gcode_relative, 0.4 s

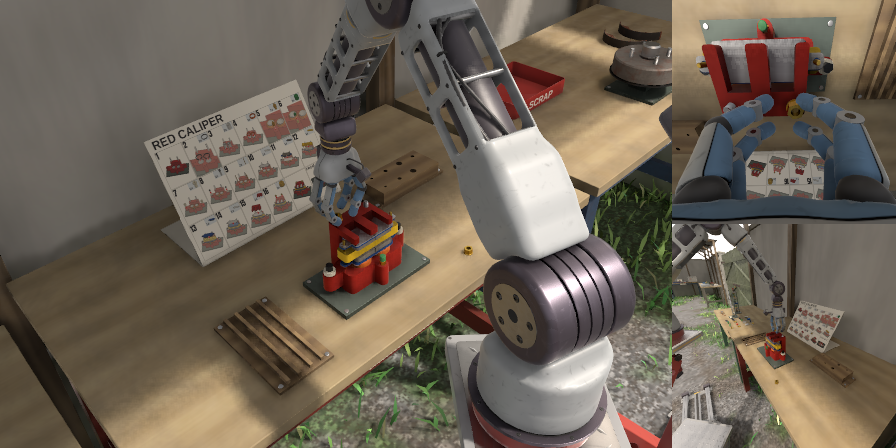R 458 -517 982, 0 0 -100, 74 67 0, 24, tips 18 -19 147, 18 22 147, -18 19 146, -18 -19 147. Base. Camera 420 529 1752, 4 -79 -61, -100 -1 -5

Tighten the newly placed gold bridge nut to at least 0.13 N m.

G91 G1 X18.0 Y-12.2 Z0.5 A0.0 B0.0 C0.0 S19.2
M100 (index) 0.0 -4.1 -1.4
